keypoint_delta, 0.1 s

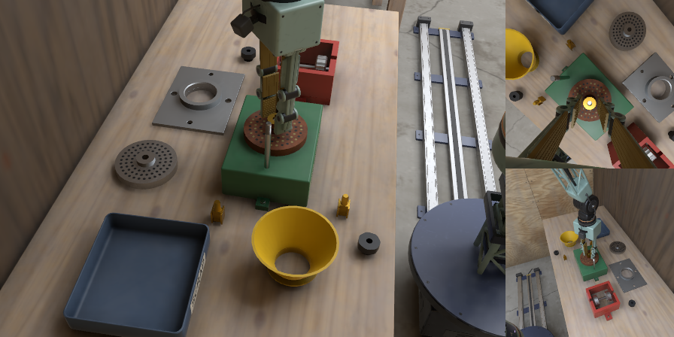R 47 613 738, 0 100 0, -45 0 89, 41. Camera 1555, 1 72 70, 100 -1 0

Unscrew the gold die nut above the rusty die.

R500499500481500535519500465
